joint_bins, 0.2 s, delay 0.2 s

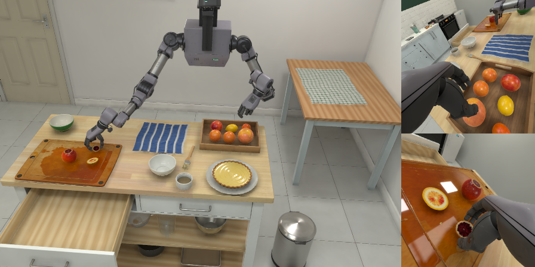R joints 36 25 47 -11 -64 59, 576 -614 189, 0 0 -100, 38 -92 0, 42, tips 16 17 124, 23 74 126, 5 73 125, -12 41 59, -27 39 54. L joints 11 30 136 63 -107 8, 394 237 359, -25 -13 -96, -77 63 11, 44, tips 15 -17 124, 23 -76 125, 5 -76 125, -11 -40 66, -27 -38 60. Torso joints 574. Base. Camera 2140 57 1452, -81 -3 -58, -6 100 2

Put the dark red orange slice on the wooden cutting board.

128 128 128 128 128 128 72 128 128 128 128 128 128 128 128 128 128 128 128 128 128 128 128 128 128 128 128 128 117 128 128 128 128 128 128 128 128 128 128 128 128 128 128 128 128 128 128 128
